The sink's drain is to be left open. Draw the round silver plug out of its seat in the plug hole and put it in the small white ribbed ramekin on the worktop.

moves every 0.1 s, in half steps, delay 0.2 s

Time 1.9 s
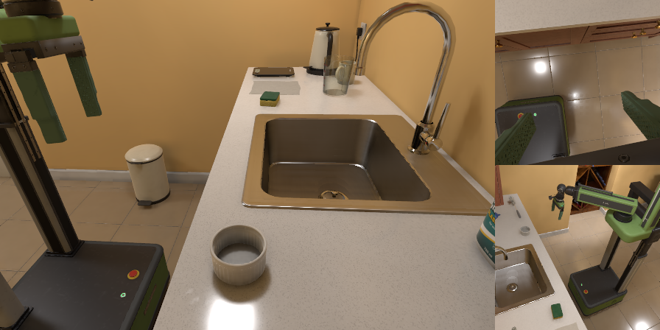C530 R430548355506600494503494400110e408481376

hold
R503500501500498500500
R506500504500494500500
R509500507498488501500
R514500511497484499497
R519500514497480499500
R522500516497476499500
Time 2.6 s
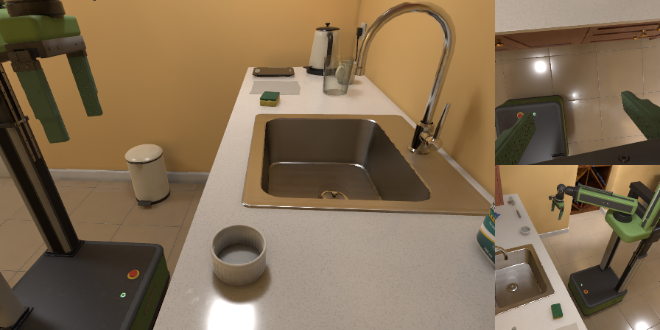C530 R431548356506600494507493400107e409481377

R526500519497472499500
R529500522496468500497
R534500527496462500500
R535498531496458500500
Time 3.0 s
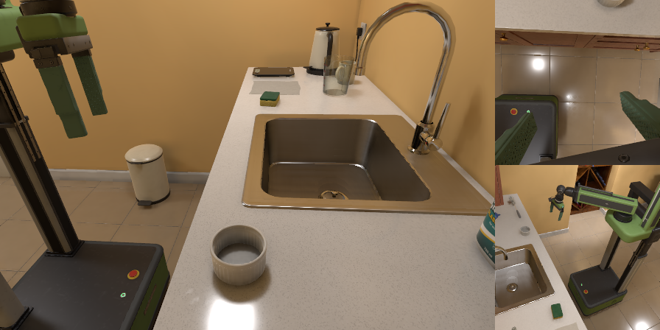C530 R435548359508599493522492403104e411481380

R538498532496456500500
R539498533496454500495
R539498533495454498500
R539498535493452499500
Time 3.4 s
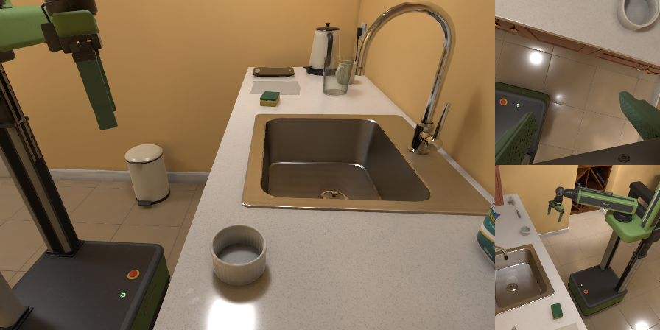C530 R440548363509599492542489410104e414481384

R538498538493454499500
R538498538494454501496
R538498538494454501500
R542498536493452499500
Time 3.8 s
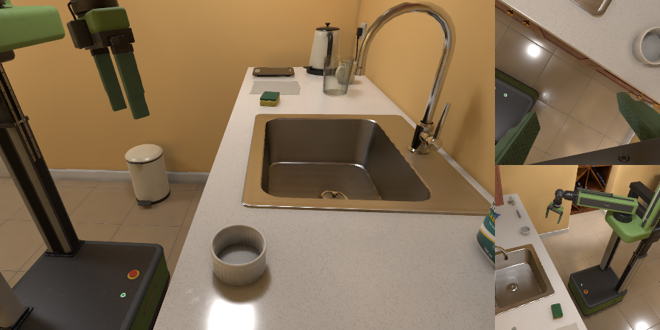C530 R447548369512599491566486426099e418481389

R546498535493452499500
R547498534493454499496
R549498533494454501500
R549498533493454499500
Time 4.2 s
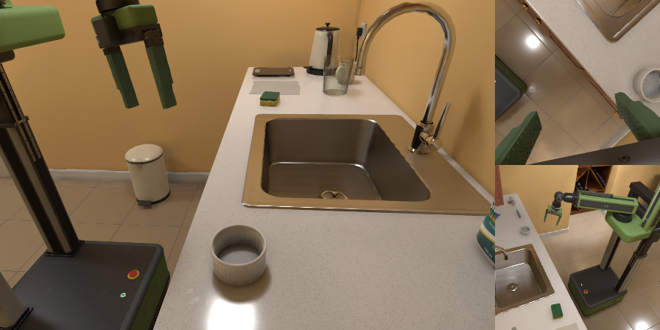C530 R454547376515598491584483449095e423481395

R552498534493454499500
R553498536493454499495
R555498535493454499500
R555498535493454499500
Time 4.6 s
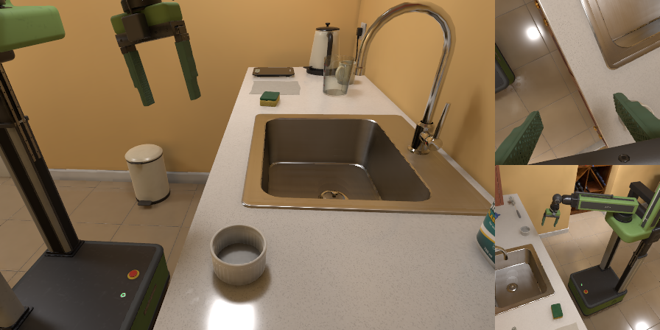C530 R464547382518598491596481478086e430481400

R557498536491454500500
R560498537491454500496
R562498538491454500500
R562498538491454500500
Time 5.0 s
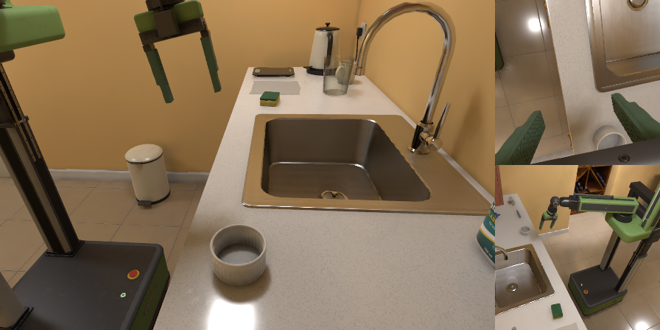C530 R472547388520598491598480503086e436481404

R563498540490454498500
R565496539490454498496
R568496540490454498500
R569496542491454500500
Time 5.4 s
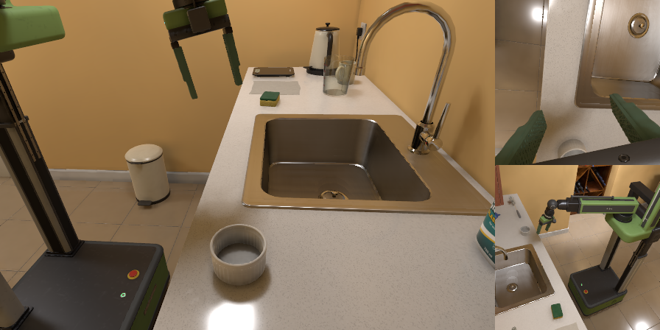C530 R483546395522597491593481531082e444481409

R570498546491454500500
R572498545490454498496
R575496546490454498500
R575496548490454498500
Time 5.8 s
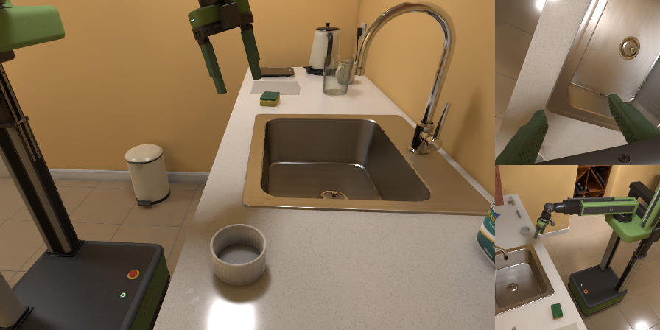C530 R496546403525596492579484560074e456481416

R579496551490454498500
R580498553488454497495
R580498554488454497500
R580498554488456497500
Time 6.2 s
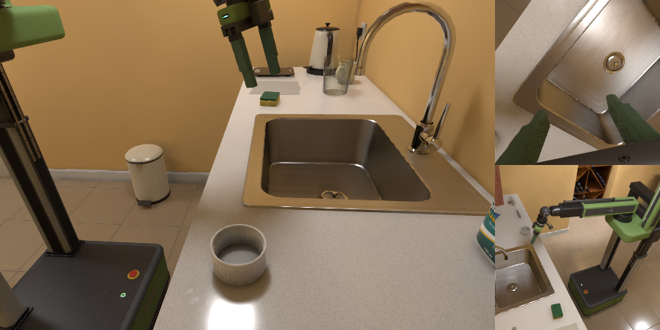C530 R508545410528596494561487578074e465481420

R578496553490458498500
R574496550490460498500
R566496547492464497500
R560496543492468497497
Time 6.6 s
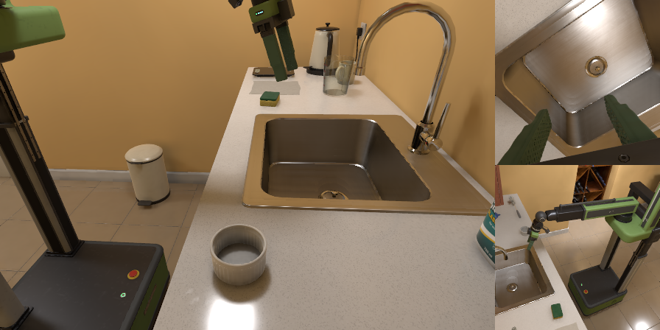C530 R522545420531595495538493592069e476481427

R554496538493474499500
R547496534495478498500
R538498527495482498500
R529498522497484497500
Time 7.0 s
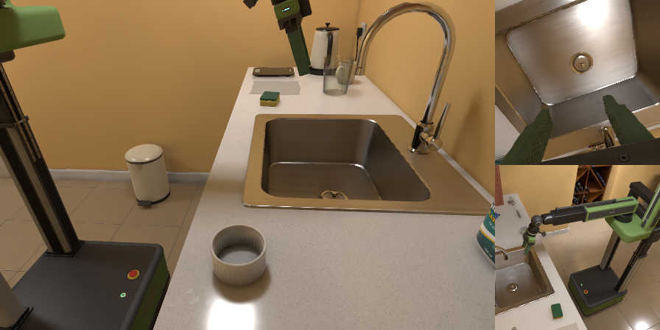C530 R533545428533594496519497598066e486481433

R520498515497490499500
R510498509
hold
hold
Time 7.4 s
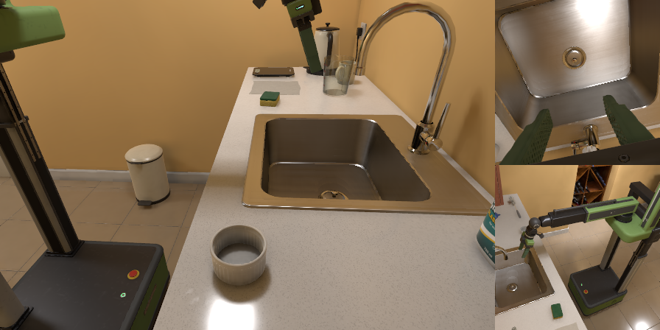C530 R539544432534594497509500600066e491481436

hold
R500502500
R500508500e500508500
R500516500e500518500
R500526500e500526500
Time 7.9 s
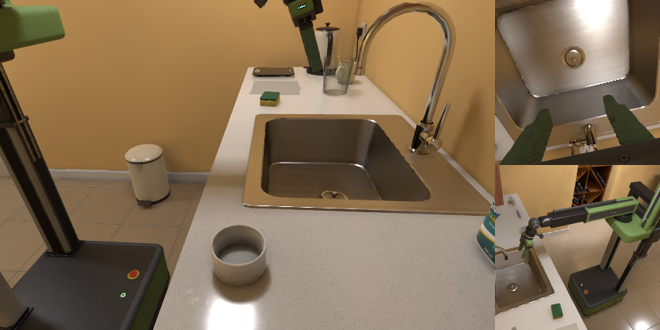C530 R539544432534594497508500600066e491481436

R500536500e500536500
R500546500e500544500
R500554500e502550499
R500562500e506554499
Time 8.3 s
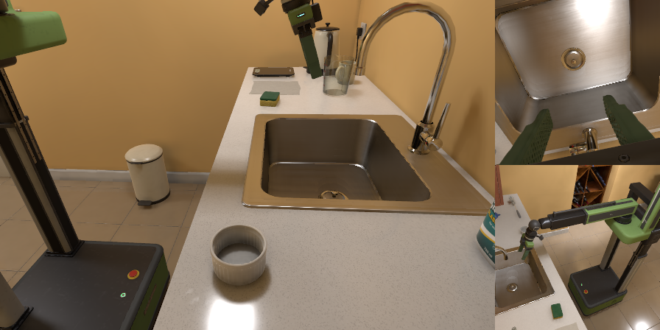C530 R539549432534594497508500600066e491485436

R500568500e510556498
R500568500e508556499
R502566499e506556499
R500568500e504556498
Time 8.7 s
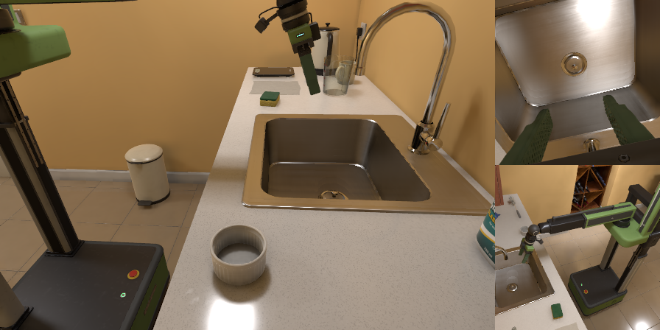C530 R539559433533594497508500600066e492495436

R500566500e502556499
R500566500e500556500
R500564500e500556500
R500564500e500556500
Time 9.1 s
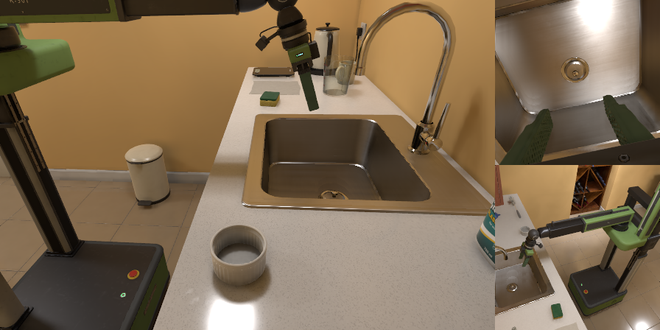C530 R539569432532595497508500600066e492505436

R500566500e502556499
R500566500e502556499
R500566500e502556499
R500566500e502556499
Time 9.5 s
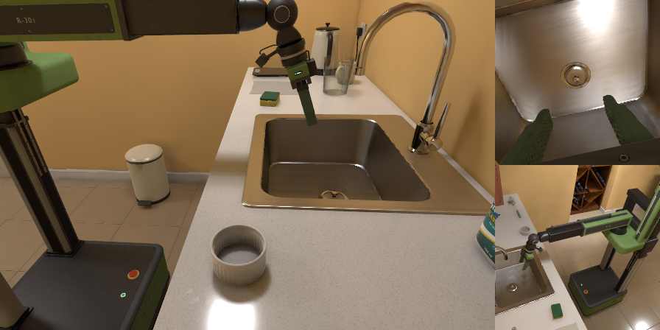C530 R539580432532595497508500600066e492517436

R500566500e502556499
R500566500e502556499
R500566500e502556499
R500566500e502556499
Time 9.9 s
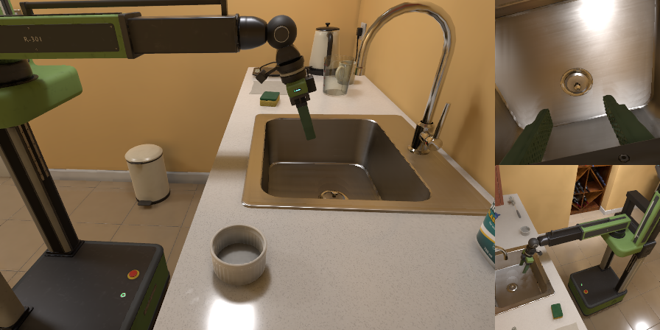C530 R539590432532595497508500600066e492527436

R500566500e502556499
R500564500e500556500
R500566500e502556499
R500566500e502556499
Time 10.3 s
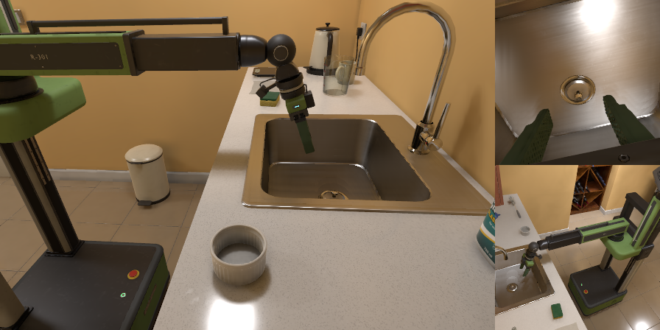C530 R539600432532595497508500600066e492537436

R500566500e502556499
R500566500e502556499
R500566500e502556499
R500566500e502556499
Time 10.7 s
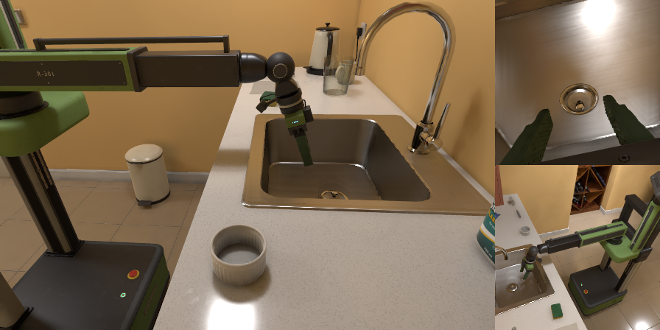C530 R539610432532595497508500600066e492547436

R500564500e502556499
R500560500e498556501
R500554500e494556501
R500544500e494548501
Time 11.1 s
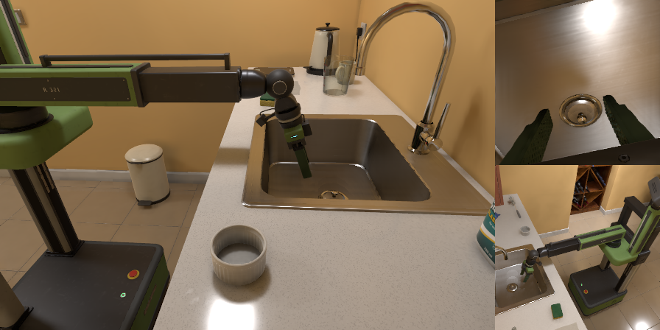C530 R539619432533594497508500600066e492555436

R500532500e497534499
R500518500e500520500
hold
hold
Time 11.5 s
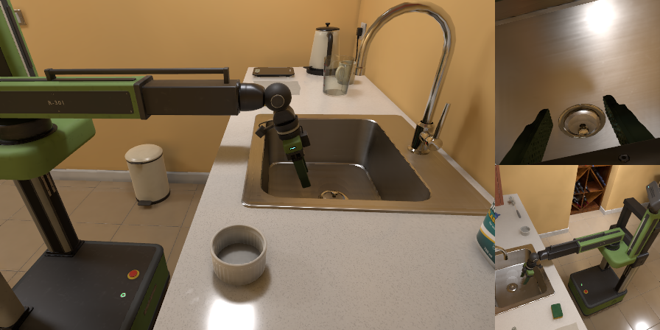C530 R539626433534594497508500600066e491563436

hold
R529498496499500498493
R558498492500500496485
R584496487
R590496487499500494494
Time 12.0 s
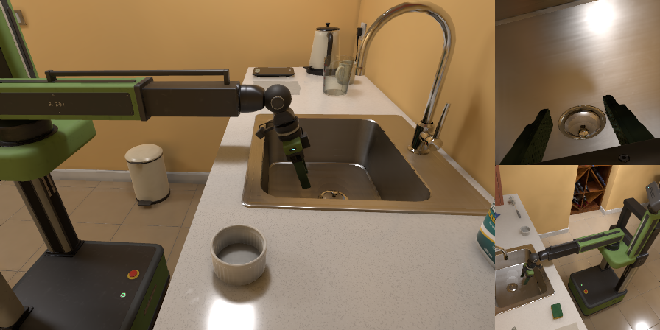C530 R541627432535594497508500600054e494564436

R590494487499500494500
R583494490499500494500
R558496492
hold
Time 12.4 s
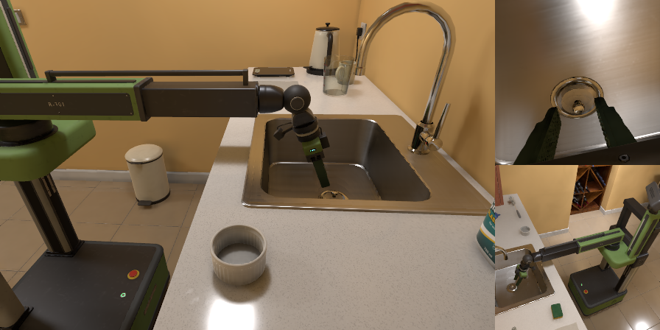C530 R554626430537593497508500600045e505564435

R506498499499500498500
hold
hold
R500502500
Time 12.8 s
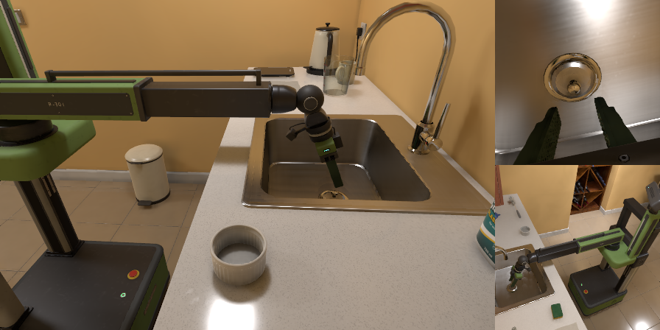C530 R562626429538592497508500600045e511564434

R500510500e499512498
R500528500e499528498
R500546500e502544499
R500558500e502554499
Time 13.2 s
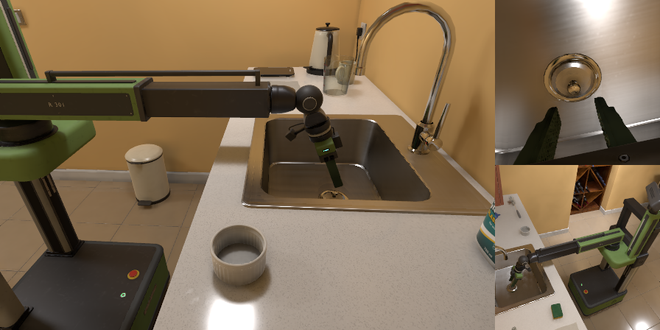C530 R562626429539592497508500600045e511565434

R500558500e502556499
R500548500e500548500
R500530500e498530501
hold
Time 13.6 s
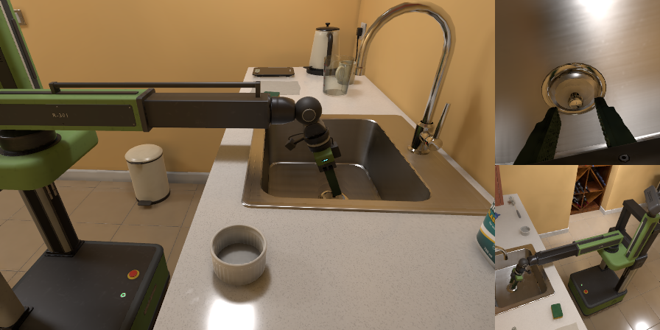C530 R562635429539592497508500600045e511573434

hold
hold
R500500500500500500460
R500500500500500500460
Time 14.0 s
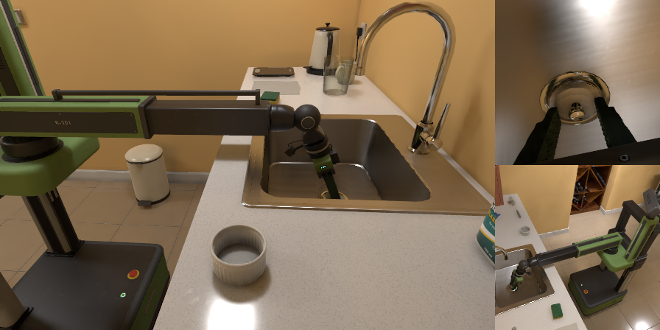C530 R562639429539592497509500600045e511577434

R500500500500500500460
R500500500500500500472
hold
hold
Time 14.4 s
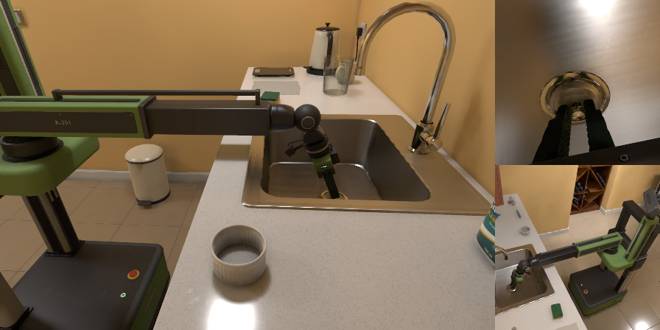C530 R562639429539592497509500600019e511577434

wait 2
R500496500
R500484500e500486500
R500466500e500468500
R500448500e497454499
R500440500e496446500
R500444500e500444500
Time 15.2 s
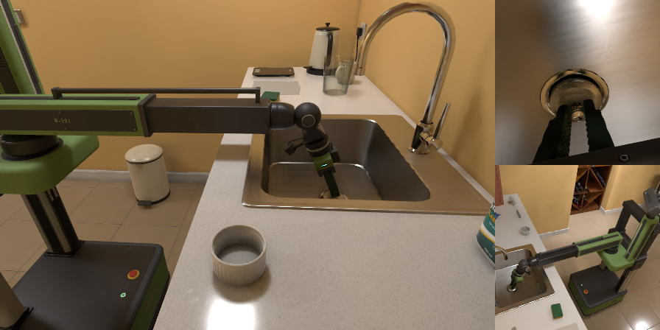C530 R562635429539592497508500600019e511572434

R500456500e502456499
R500474500
hold
hold
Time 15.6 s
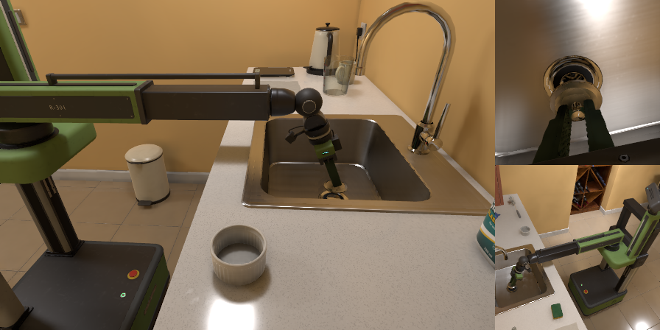C530 R562627429539592497508500600019e511565434

hold
R474502476500502500500
R447502453501506502500
R423502433501510502500
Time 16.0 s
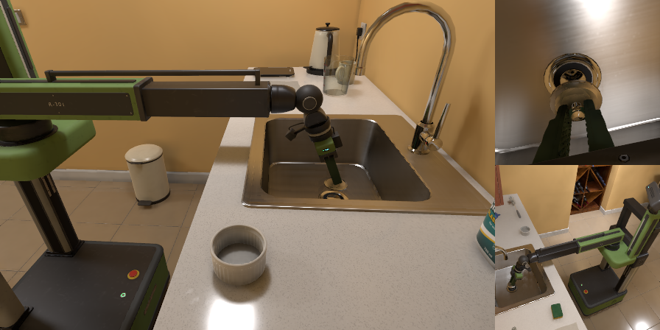C530 R562626429539592497509500600019e511564434

R415502430502512504500
R417502434500510504500
R422502440500510504500
R446502460
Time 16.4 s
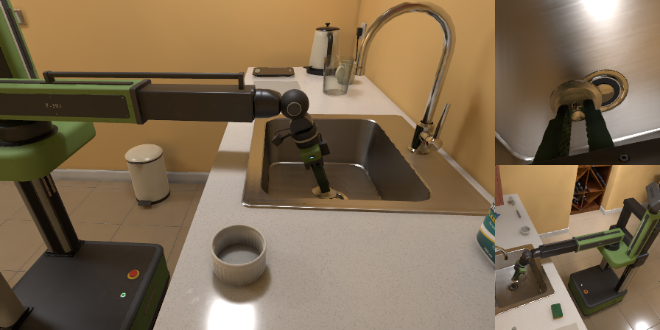C530 R547626417537593495515499599019e497564424

R472502480
hold
hold
hold
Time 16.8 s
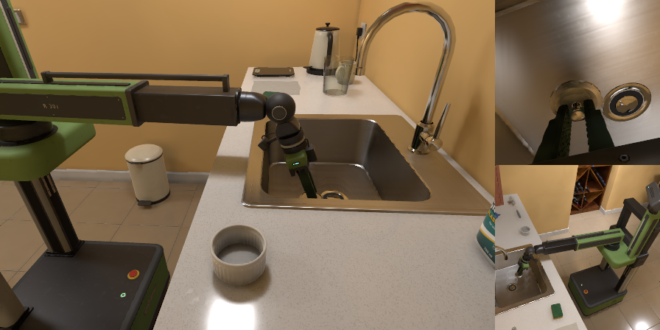C530 R540626412536593494517500598019e491564421

hold
R501494502
R500484500e500484500
R500470500e500470500
R500456500e498458501
R500442500e496450500
